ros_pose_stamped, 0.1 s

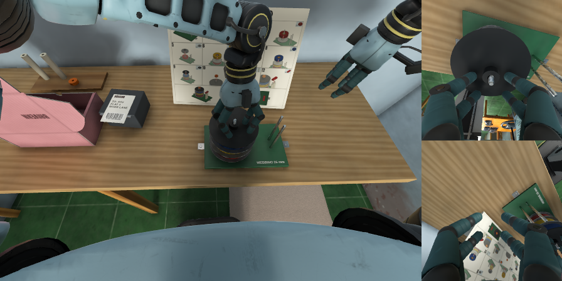R 433 -352 995, 13 13 -98, -70 71 0, 30, tips 19 -23 131, 19 23 131, -19 23 131, -19 -24 131. L 362 -98 938, -24 -4 -97, 15 -99 1, 45, tips 18 28 131, 19 -33 131, -19 -27 131, -19 27 131. Base. Camera 119 -8 1304, 49 -4 -87, -9 -100 0
right_pose: {position: {x: 0.4334, y: -0.3524, z: 0.9952}, orientation: {x: -0.379, y: 0.921, z: 0.036, w: 0.083}}
right_gripper: {position: 0.0303}
right_thumb: {thumb_x: 0.0188, thumb_y: -0.0231, thumb_z: 0.1312}
right_index: {index_x: 0.0186, index_y: 0.0234, index_z: 0.1313}
right_middle: {middle_x: -0.0186, middle_y: 0.0234, middle_z: 0.1313}
right_ring: {ring_x: -0.0186, ring_y: -0.0238, ring_z: 0.1309}
left_pose: {position: {x: 0.3620, y: -0.0977, z: 0.9380}, orientation: {x: 0.989, y: 0.075, z: -0.124, w: 0.012}}
left_gripper: {position: 0.0446}
left_thumb: {thumb_x: 0.0185, thumb_y: 0.0282, thumb_z: 0.1314}
left_index: {index_x: 0.0186, index_y: -0.0326, index_z: 0.1308}
left_middle: {middle_x: -0.0186, middle_y: -0.0270, middle_z: 0.1311}
left_ring: {ring_x: -0.0186, ring_y: 0.0270, ring_z: 0.1312}
base: {forward: 0.0000, left: 0.0000, turn_left: 0.000}

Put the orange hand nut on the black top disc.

right_pose: {position: {x: 0.4333, y: -0.3525, z: 0.9952}, orientation: {x: -0.379, y: 0.921, z: 0.036, w: 0.083}}
right_gripper: {position: 0.0306}
right_thumb: {thumb_x: 0.0188, thumb_y: -0.0233, thumb_z: 0.1312}
right_index: {index_x: 0.0186, index_y: 0.0232, index_z: 0.1314}
right_middle: {middle_x: -0.0186, middle_y: 0.0238, middle_z: 0.1314}
right_ring: {ring_x: -0.0186, ring_y: -0.0235, ring_z: 0.1316}
left_gripper: {position: 0.0408}
left_thumb: {thumb_x: 0.0185, thumb_y: 0.0279, thumb_z: 0.1313}
left_index: {index_x: 0.0186, index_y: -0.0287, index_z: 0.1309}
left_middle: {middle_x: -0.0186, middle_y: -0.0278, middle_z: 0.1309}
left_ring: {ring_x: -0.0186, ring_y: 0.0270, ring_z: 0.1313}
base: {forward: 0.0001, left: 0.0002, turn_left: 0.000}
